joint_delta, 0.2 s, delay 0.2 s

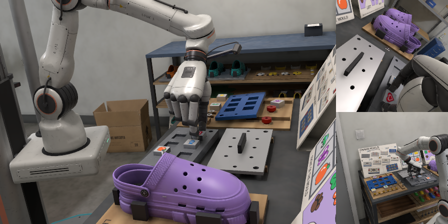R joints 14 15 101 -63 89 89, 526 -254 846, 1 1 -100, -43 -90 -1, 15, tips 21 41 177, 22 91 178, 9 64 89, -14 61 79, -31 59 72. Torso joints 333. Base. Camera 481 -1199 1224, -3 95 -31, 99 0 -11

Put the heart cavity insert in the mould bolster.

R500500500501499500504t500497500i500503500m500500500r499500500l501500501 B500500500
